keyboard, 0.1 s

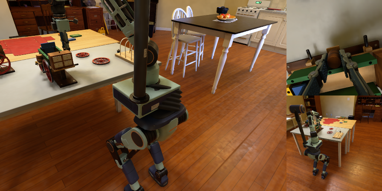R -461 355 1045, 0 100 0, 65 0 -76, 29. Base. Camera 1320, 2 54 84, 100 -3 0

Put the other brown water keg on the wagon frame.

> f4 x10
